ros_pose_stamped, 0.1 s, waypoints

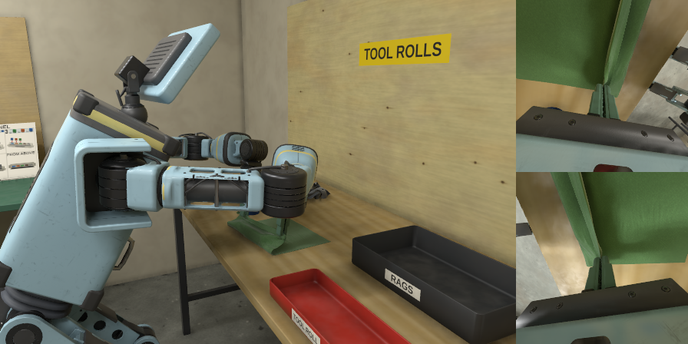R 497 -138 54, -19 -2 -98, 97 14 -20, 2. L 462 70 50, -20 -3 -98, -97 -13 20, 2. Base. Camera 11 -1136 501, 37 90 -24, 92 -39 -2
right_pose: {position: {x: 0.4966, y: -0.1380, z: 0.0540}, orientation: {x: -0.650, y: -0.753, z: 0.072, w: 0.067}}
right_gripper: {position: 0.0024}
left_pose: {position: {x: 0.4623, y: 0.0698, z: 0.0500}, orientation: {x: 0.750, y: -0.653, z: -0.066, w: 0.078}}
left_gripper: {position: 0.0017}
base: {forward: 0.0000, left: 0.0000, turn_left: 0.000}

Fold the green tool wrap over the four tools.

right_pose: {position: {x: 0.4943, y: -0.1382, z: 0.0322}, orientation: {x: -0.650, y: -0.754, z: 0.071, w: 0.065}}
right_gripper: {position: 0.0054}
left_pose: {position: {x: 0.4618, y: 0.0692, z: 0.0332}, orientation: {x: 0.750, y: -0.653, z: -0.070, w: 0.079}}
left_gripper: {position: 0.0000}
base: {forward: 0.0001, left: -0.0004, turn_left: 0.000}
